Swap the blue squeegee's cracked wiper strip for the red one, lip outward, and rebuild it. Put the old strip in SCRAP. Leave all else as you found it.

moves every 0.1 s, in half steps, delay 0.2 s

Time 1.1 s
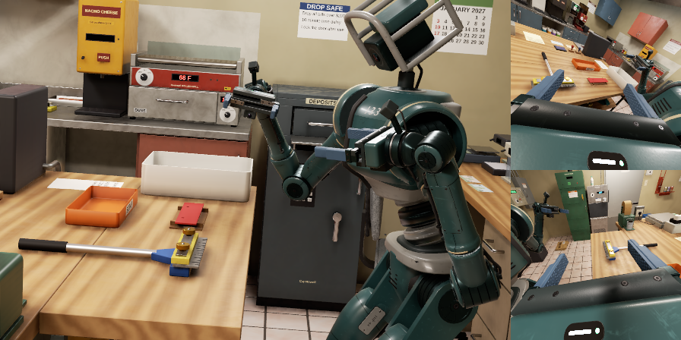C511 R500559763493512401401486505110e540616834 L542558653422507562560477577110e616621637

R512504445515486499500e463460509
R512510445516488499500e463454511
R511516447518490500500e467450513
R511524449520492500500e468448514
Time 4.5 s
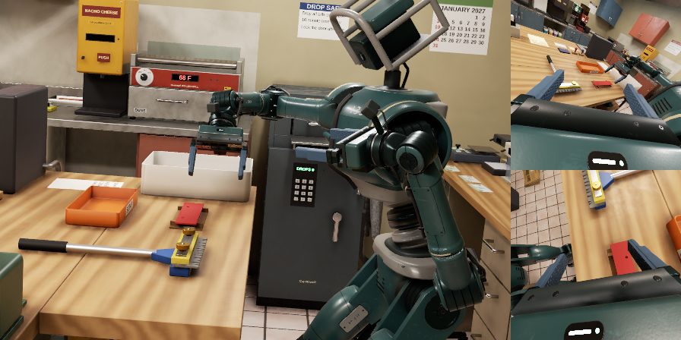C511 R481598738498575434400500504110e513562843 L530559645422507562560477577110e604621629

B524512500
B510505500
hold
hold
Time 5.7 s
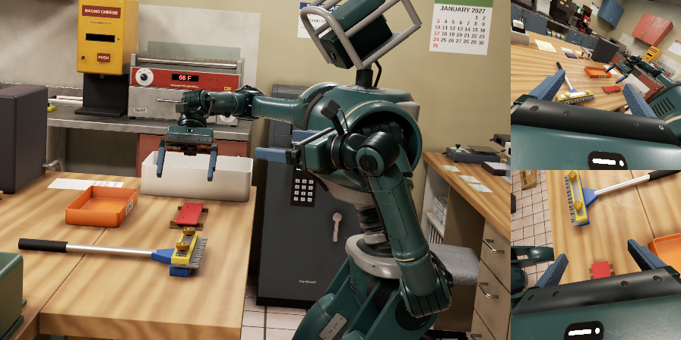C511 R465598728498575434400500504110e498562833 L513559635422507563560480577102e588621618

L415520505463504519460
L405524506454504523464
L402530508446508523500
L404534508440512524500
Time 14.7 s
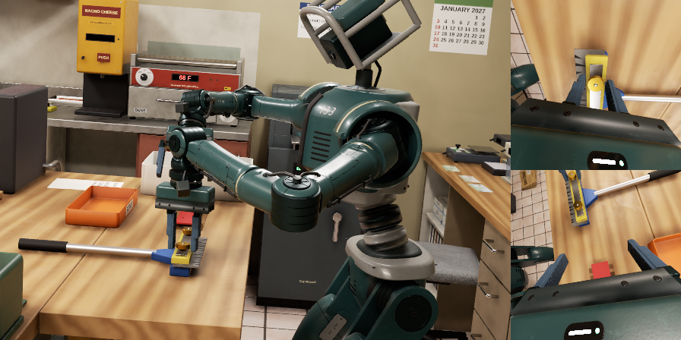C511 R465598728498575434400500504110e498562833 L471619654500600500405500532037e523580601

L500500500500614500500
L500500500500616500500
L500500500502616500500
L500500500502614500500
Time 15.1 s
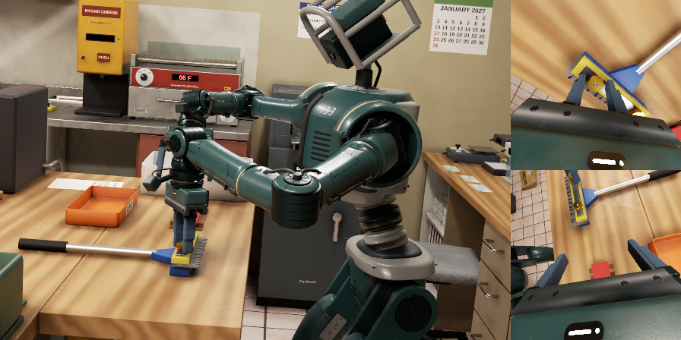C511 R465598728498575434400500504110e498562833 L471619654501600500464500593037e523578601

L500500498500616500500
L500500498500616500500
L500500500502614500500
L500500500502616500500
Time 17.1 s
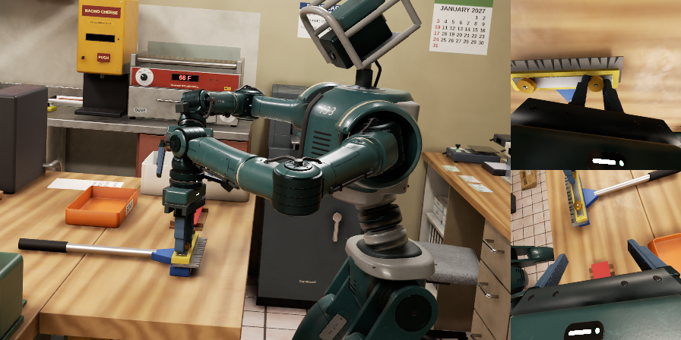C511 R465598728498575434400500504110e498562833 L471619654500600500472500404027e523573600

L500500500500388500500
L500500500500386500500e500498500
L500500500500386498500
L500500500500386498500
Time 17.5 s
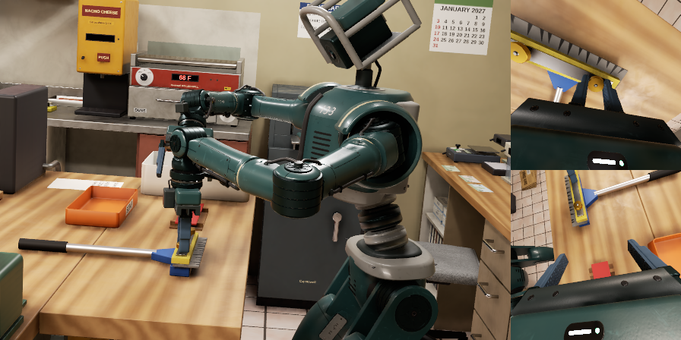C511 R465598728498575434400500504110e498562833 L471619654500600500529500404026e523574600

L500500500498386500500
L500500500498384500500
L500500500500386498500
L500498500500384498500
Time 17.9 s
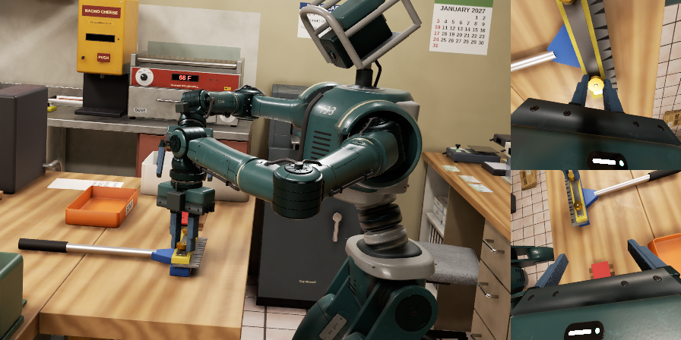C511 R465598728498575434400500504110e498562833 L471619654500600500592500461026e523574600

L500498500498384498500
L500498500498382498500
L500498500500384500500
L500498500500384500500
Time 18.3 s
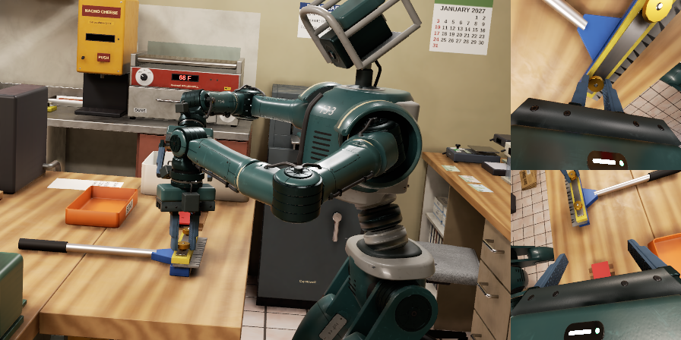C511 R465598728498575434400500504110e498562833 L471619654500600500590500545026e523576600

L500498500500384500500e500500500
L500498500500386500500
L500498500500384500500
L500498500498384498500
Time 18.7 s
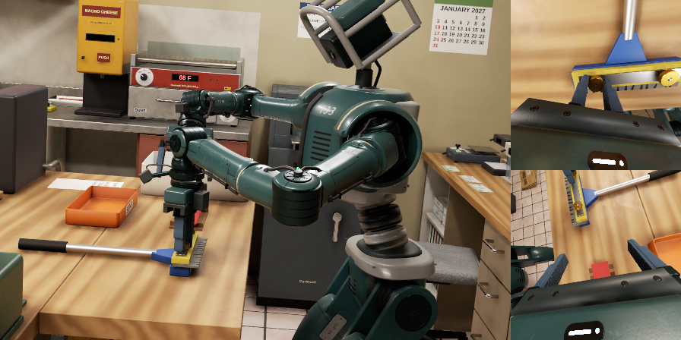C511 R465598728498575434400500504110e498562833 L471619654500600500523500597026e523577601

L500498500498386498500
L500498500498384500500
L500500500498384500500
L500500500498386500500
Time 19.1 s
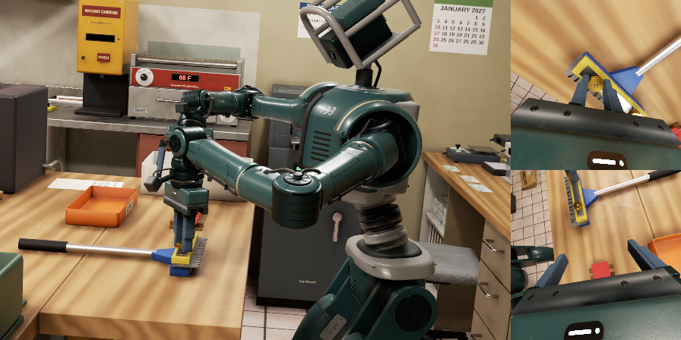C511 R465598728498575434400500504110e498562833 L471619654500600501441500581026e523578601

L500498500498386498500
L500498500500392498500
L500498500500434498500
L500498500500478498500
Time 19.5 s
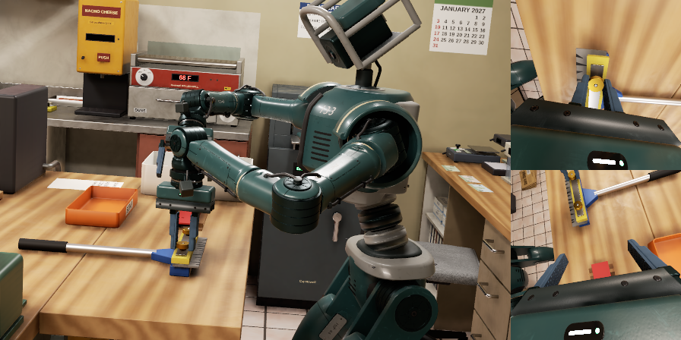C511 R465598728498575434400500504110e498562833 L471619654500600500400500505026e523581602

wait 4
L502498500
hold
hold
L502498500500500500511
hold
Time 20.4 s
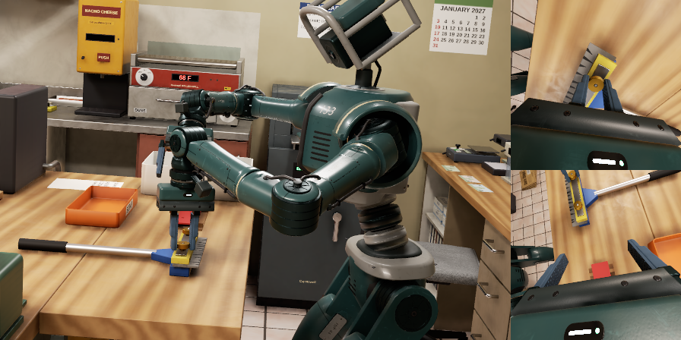C511 R465599728498575434400500504110e498562833 L471619654500600500403500476026e523581602

hold
L500500500500500498500
L500500502500526498500
L500500502500572500500
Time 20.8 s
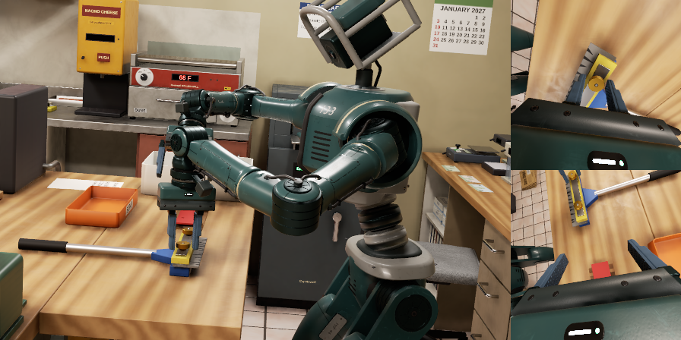C511 R465598728498575434400500504110e498562833 L472619654500600500403500476037e523581602

L500500500500604500500
L500500498500612500500e502482492
L500500500502614500500
L500498500502616500500
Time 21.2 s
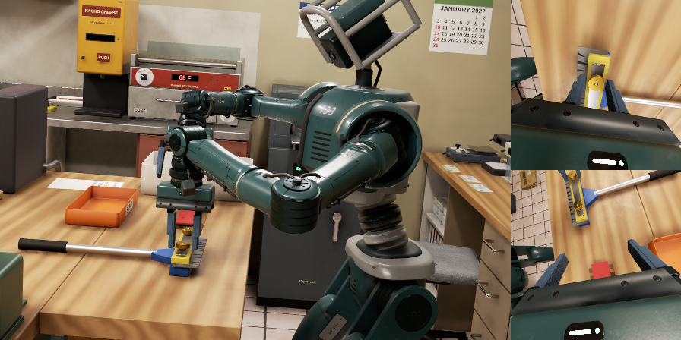C511 R465598728498575434400500504110e498562833 L472619654501600500403501523037e523580602

L500500500502614500500
L500500500502616502500
L500500500500616502500
L500500500500616500500
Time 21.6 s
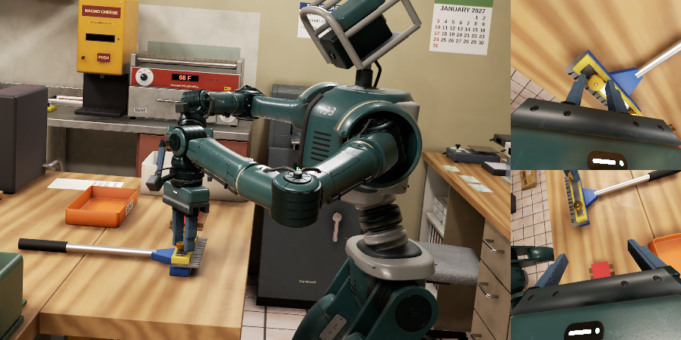C511 R465598728498575434400500504110e498562833 L472619654501600501454500589037e523577601

L500500500500616500500
L500500500502614500500
L500498500502614500500
L500500500500614500500
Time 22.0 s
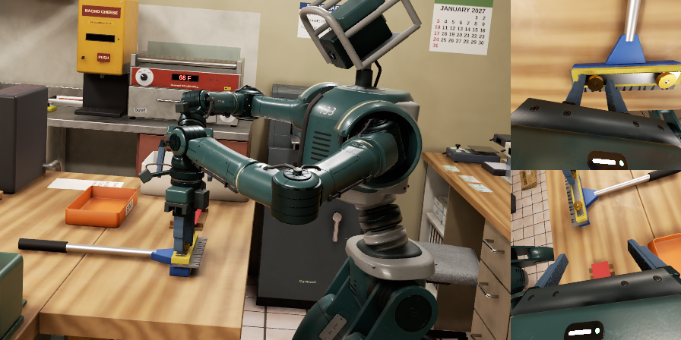C511 R465598728498575434400500504110e498562833 L472619654500600500539500592037e523576601

L500500500500616500500
L500500500502616500500
L500500500502614500500
L500500500500616500500
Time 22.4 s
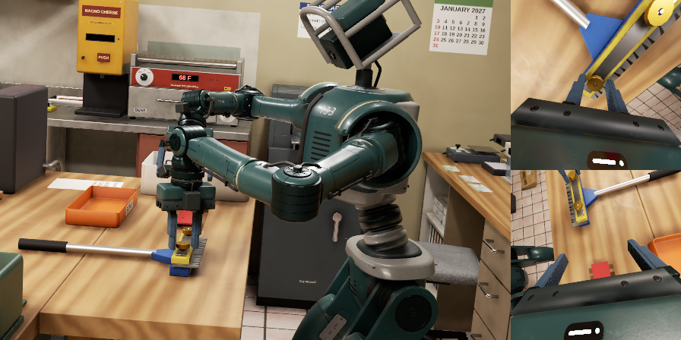C511 R465598728498575434400500504110e498562833 L472619654501600500596499529037e522575600

L500498500500614500500
L500500500502614500500
L500500500502616500500
L500500500500616500500
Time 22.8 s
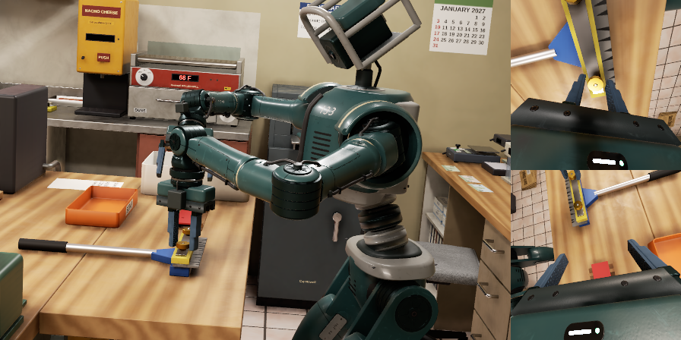C511 R465598728498575434400500504110e498562833 L472618654501600500584499446037e522574600

L500500500500616500500
L500500500502614500500
L500500500502590500482e500490498
L500500500500542500500
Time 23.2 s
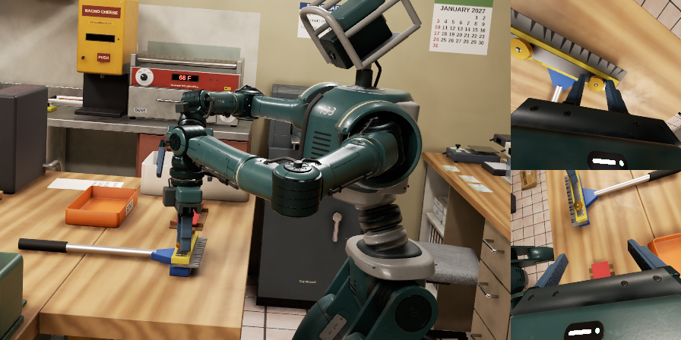C511 R465598728498575434400500504110e498562833 L472618654501600500513500401037e522573600

hold
L500500500500502500500
L500500500500474500500
L500500500500426500500
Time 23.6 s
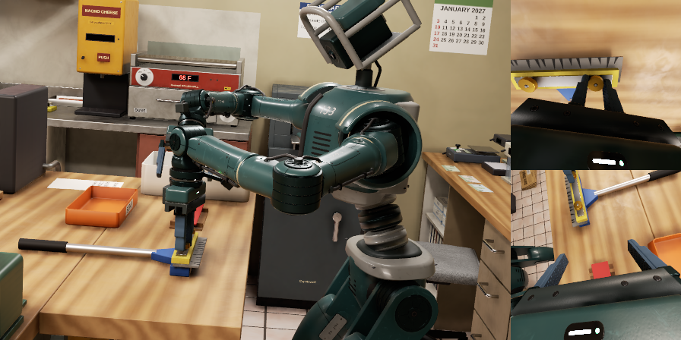C511 R465598728498575434400500504110e498562833 L472618654501600500472501404027e523572600

L500500500500396500490
L500500500498386500500
L500500500498384500500
L500500500498384500500
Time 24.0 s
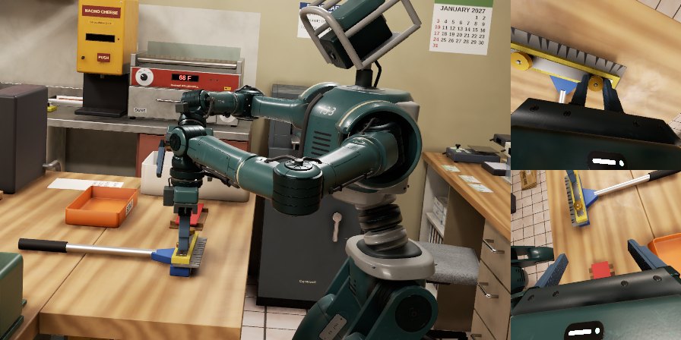C511 R465598728498575434400500504110e498562833 L472618654500600501518501402026e523573600

L500500498498386498500
L500498498498384498500
L500498498498382498500
L500500500498384500500e498498502
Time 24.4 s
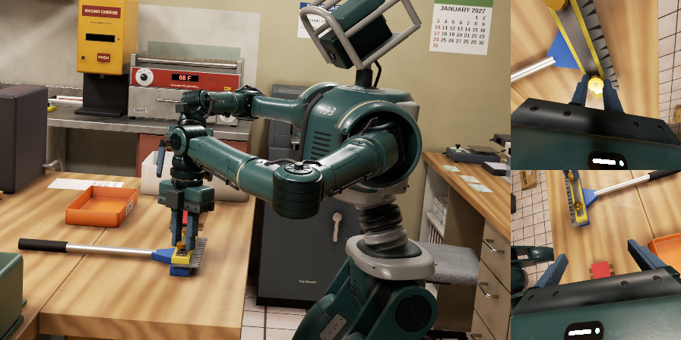C511 R465598728498575434400500504110e498562833 L472618654500600501587500450026e523574600

L500500500498384498500
L500498500500386498500
L502498500500384498500
L502498500500386498500
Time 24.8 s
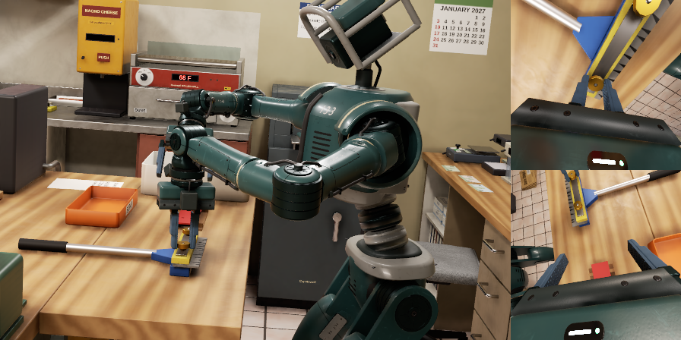C511 R465598728498575434400500504110e498562833 L471618654500600500594500535026e523575600

L502498500500384498500
L500498500500384498500
L500498500500384500500
L500498500498386500500
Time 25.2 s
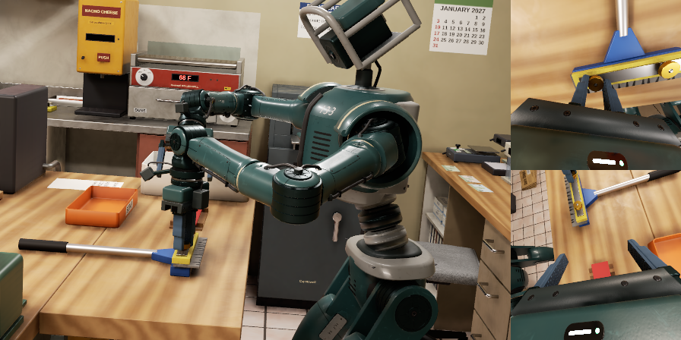C511 R465598728498575434400500504110e498562833 L472618654500600500534500594026e523576600

L500498502498386500500
L500500500498386500500
L500500500500384498500
L500498500500384498500e497504504
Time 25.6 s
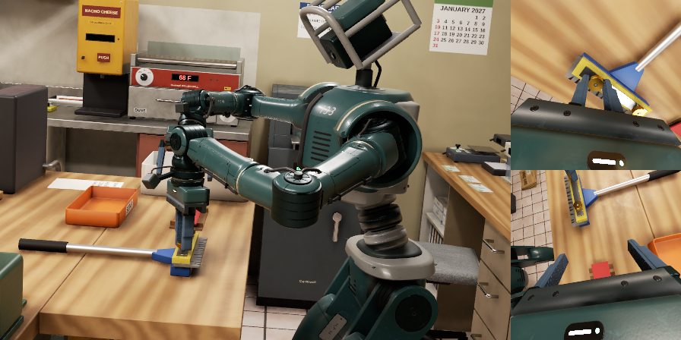C511 R465598728498575434400500504110e498562833 L472618654500600500449500586026e523578601

L500498500498384498500
L500498500498386498500
L500498500498410498500
L500498500500458500500
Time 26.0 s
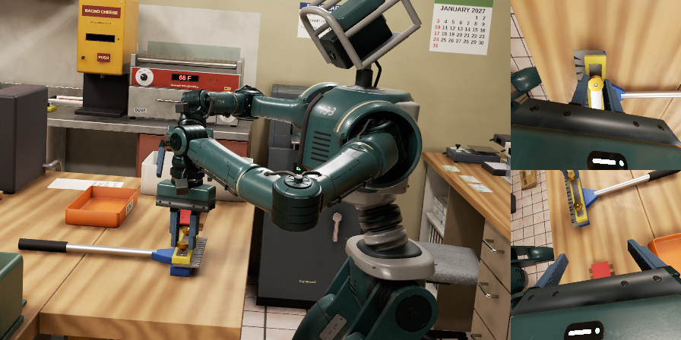C511 R465599728498575434400500504110e498562833 L472618654500600501401500516026e523580601

hold
hold
L500498500500500500511
hold
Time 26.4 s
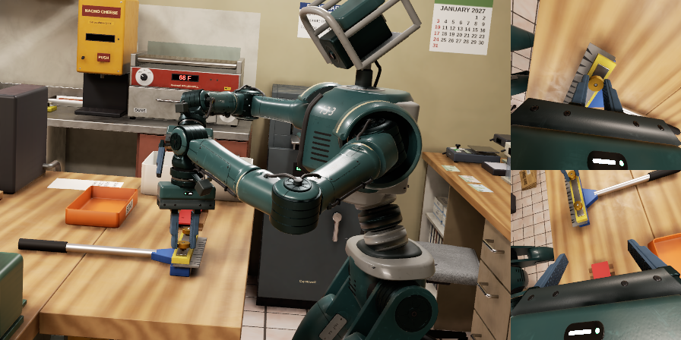C511 R465598728498575434400500504110e498562833 L471618654500600500403500476026e523581602

hold
hold
L500502500500508498500
L500502500500548500500
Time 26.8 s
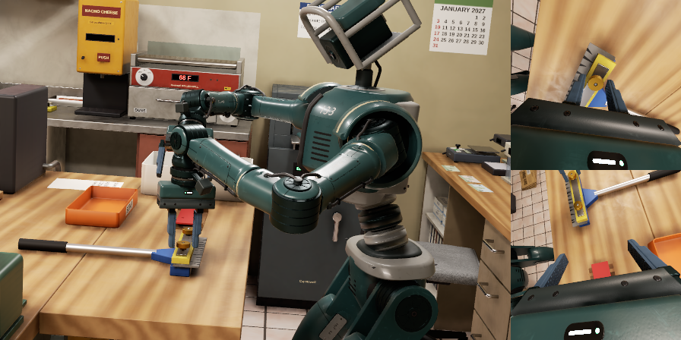C511 R465598728498575434400500504110e498562833 L471618654500600500403500476037e523580602

L500500500500592500500
L500500500500612500500
L500500502502614500500
L500500500502614500500
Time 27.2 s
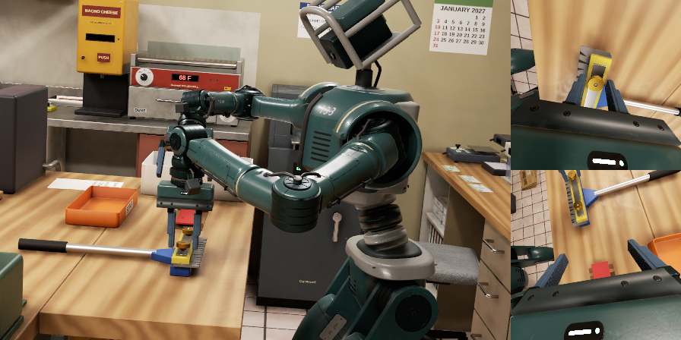C511 R465598728498575434400500504110e498562833 L472618654500600500401500512037e523580602

L500500500500614500500
L500500500500616502500
L500500500502616502500
L500500498502616500500e501486496
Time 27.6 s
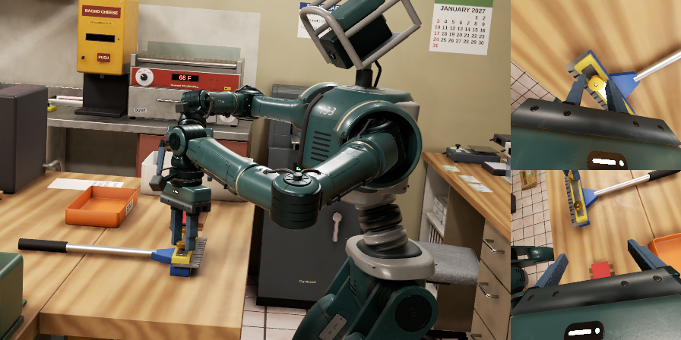C511 R465598728498575434400500504110e498562833 L471618654501600500444500583037e522578601

L500500500500616500500
L500500500500616500500
L500500500502614500500
L500500500502616500500
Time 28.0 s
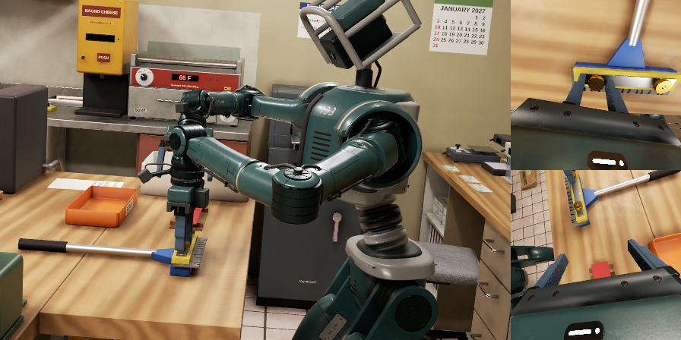C511 R465598728498575434400500504110e498562833 L471618654500600500529500596037e523576601

L500500500500616500500
L500500500500614500500
L500500500502614500500
L500500500502616500500
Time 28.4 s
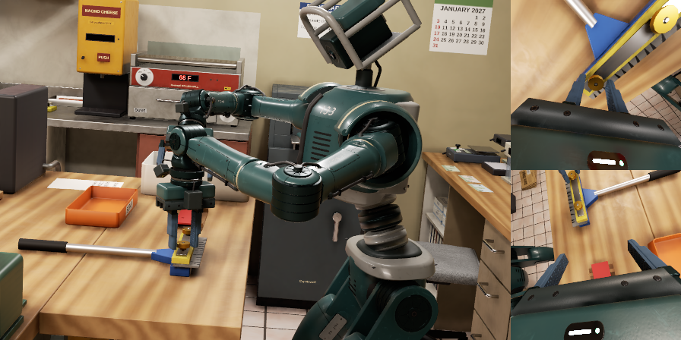C511 R465598728498575434400500504110e498562833 L472618654501600500592499539037e522575600

L500500500500616500500
L500500500500614500500
L500500500502614500500
L500500500502616500500
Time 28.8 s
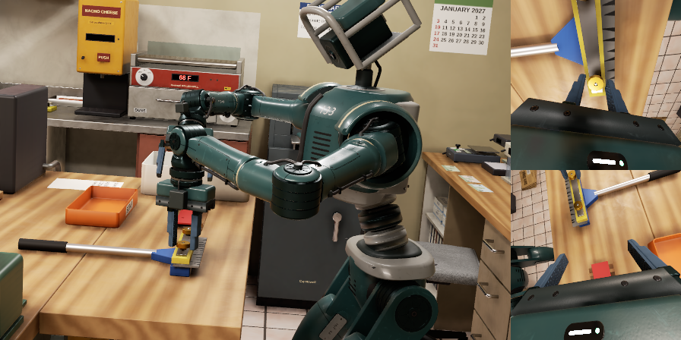C511 R465598728498575434400500504110e498562833 L471618654501600500589499455037e522574600

L500500500502616500500
L500500500500616500500
L500500500500608502482
L500500500500566500500e500492498
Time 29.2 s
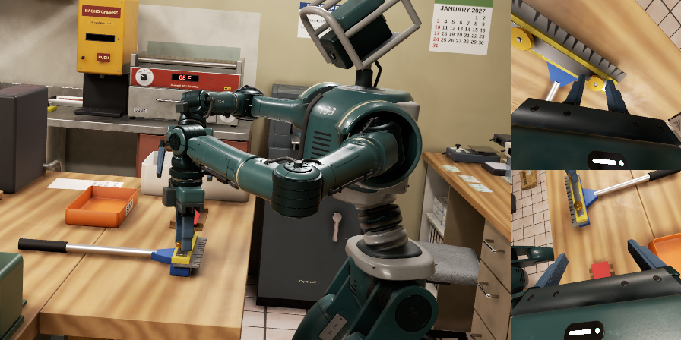C511 R465598728498575434400500504110e498562833 L472618654501600501523501403037e523573600

L500500500500522500500
hold
L500500500500492500500
L500500500500450500500
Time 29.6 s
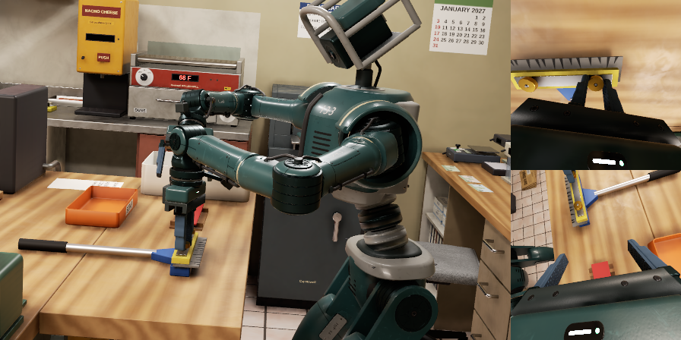C511 R465598728498575434400500504110e498562833 L472618654500600500472500404027e523572600

L500500500500408500490
L500500500500390500500
L500500500500386500500
L500500500500386500500
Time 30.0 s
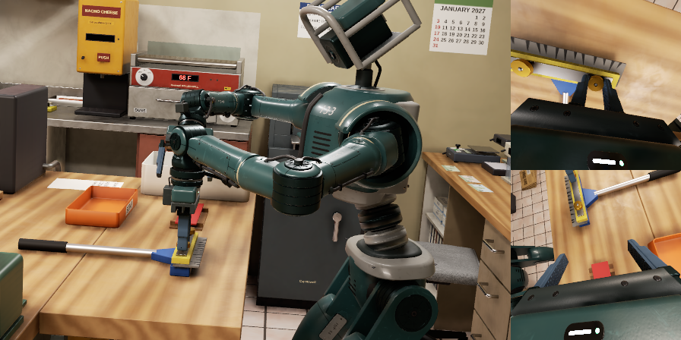C511 R465598728498575434400500504110e498562833 L472618654500600500508500400026e523572600

L500500500498386498500
L500500500498386498500
L500500500498384500500e500496498
L500500500498386500500
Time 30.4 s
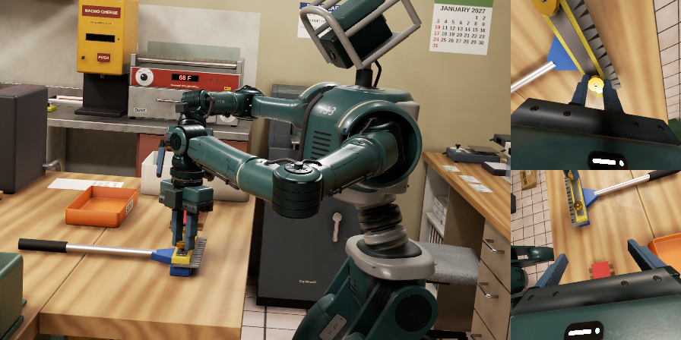C511 R465598728498575434400500504110e498562833 L472618654500600501581500441026e523574600

L500500500500384498500
L500500500500384500500
L500500500498384500500
L500500500500386498500
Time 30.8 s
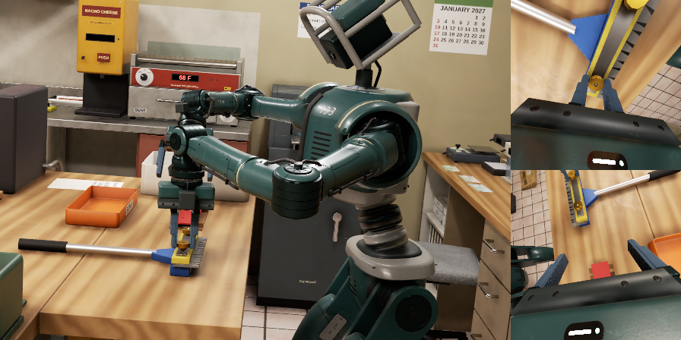C511 R465598728498575434400500504110e498562833 L471618654500600501597500525026e523574600

L500500500500386498500
L500500500500384500500
L502500500500384500500
L502500500500386498500
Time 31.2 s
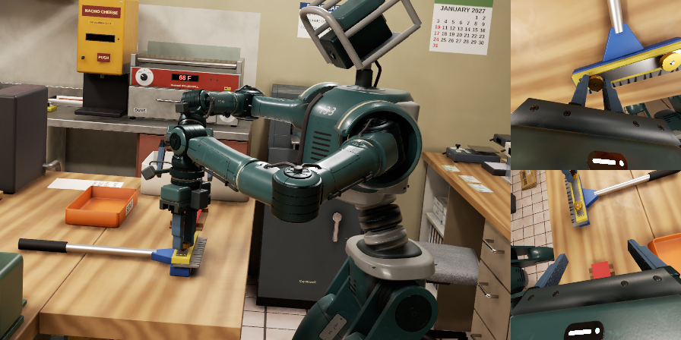C511 R465598728498575434400500504110e498562833 L471618654500600500543500590026e523576601

L500500500498384498500
L500500500498384498500
L500500500500386500500
L500500500498384500500
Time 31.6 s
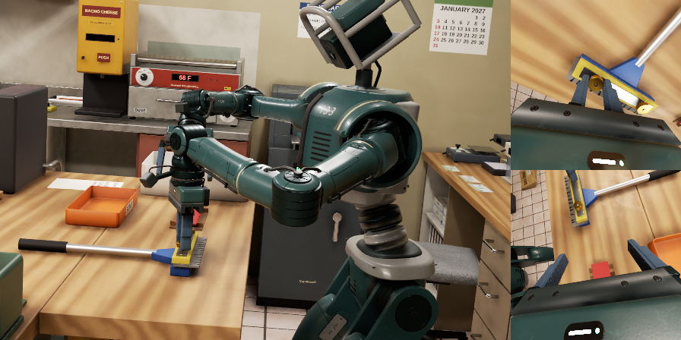C511 R465598728498575434400500504110e498562833 L471618654500600500459500591026e523578601

L500500500498384498500
L500500500500386498500e497502504
L500500500500392498500
L500500500498434498500
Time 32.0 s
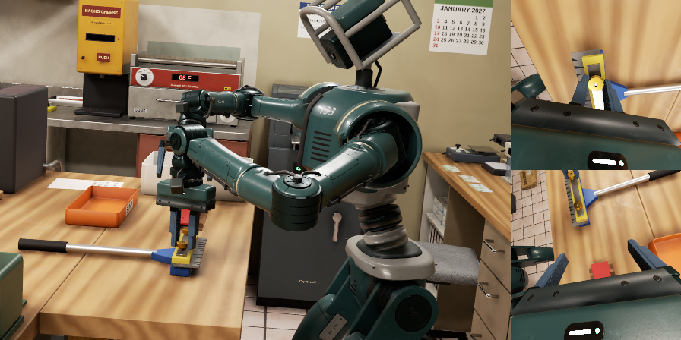C511 R465598728498575434400500504110e498562833 L472618654500600500404500527026e523580601

hold
L500500500500496500500
hold
hold
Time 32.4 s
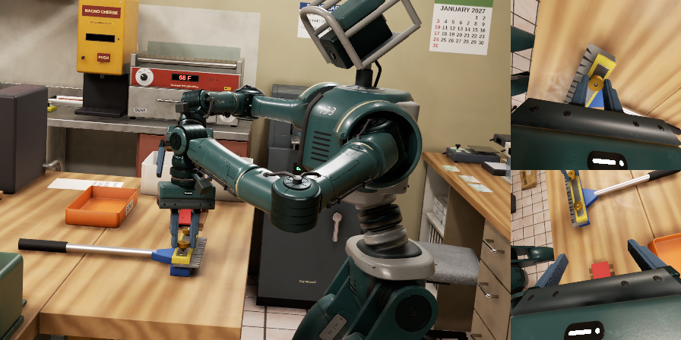C511 R465598728498575434400500504110e498562833 L472618654500600500403500476026e523580602

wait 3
L500502500
hold
hold
L500502500500500500511
hold
hold
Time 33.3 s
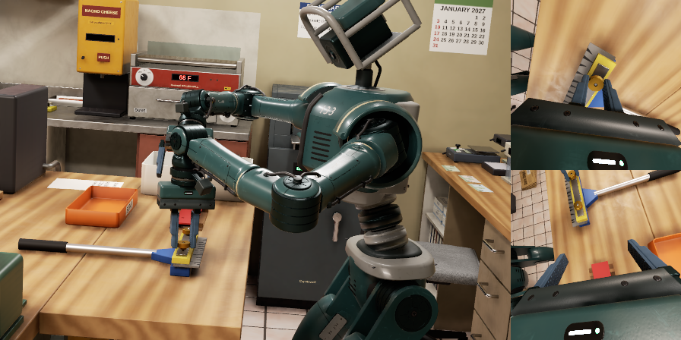C511 R465598728498575434400500504110e498562833 L472618654500600500403500476027e523580602

hold
L500500500500526500500
L500500500500574500500
L500500500502604500500
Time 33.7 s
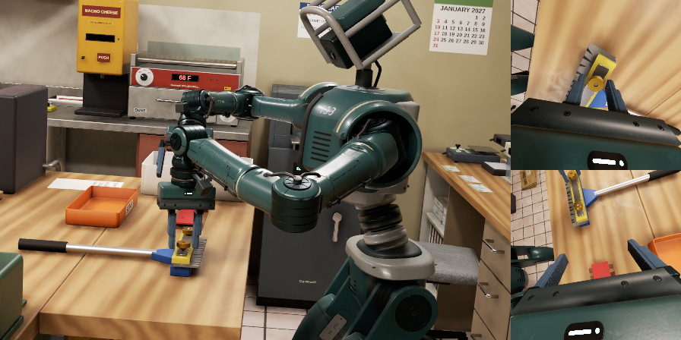C511 R465598728498575434400500504110e498562833 L472618654500600500402500478037e523580602

L500500500502614500500
L500500500500616500500
L500500500500614500500
L500500500500612500500
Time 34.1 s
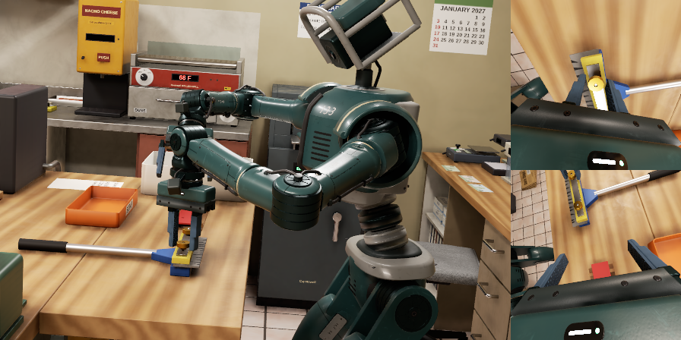C511 R465598728498575434400500504110e498562833 L472618654500600501415500553037e523579601

L500500500500614500500
L500500500502616500500
L500500500502614500500
L500500498500614500500
